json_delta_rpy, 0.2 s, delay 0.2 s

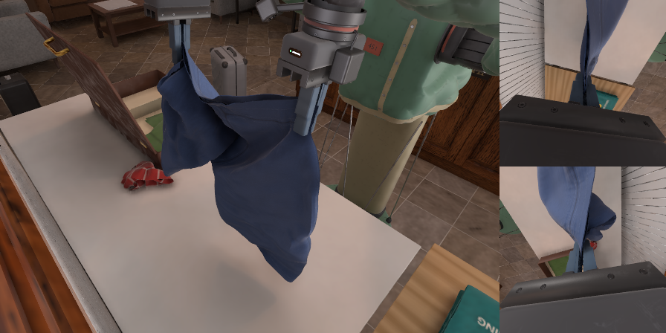R 837 -121 496, 13 1 -99, 99 -1 13, 4. L 840 192 496, 13 -1 -99, -99 1 -13, 3. Base. Camera 1146 394 736, -52 -53 -67, -72 69 1

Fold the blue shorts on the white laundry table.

{"right": {"position": {"x": 33.8, "y": 0.3, "z": 0.5}, "rotation": {"roll": -0.1, "pitch": -2.1, "yaw": -0.4}, "grip": 0.00}, "left": {"position": {"x": 32.2, "y": 2.9, "z": 0.6}, "rotation": {"roll": 0.3, "pitch": -2.2, "yaw": -0.1}, "grip": 0.00}}
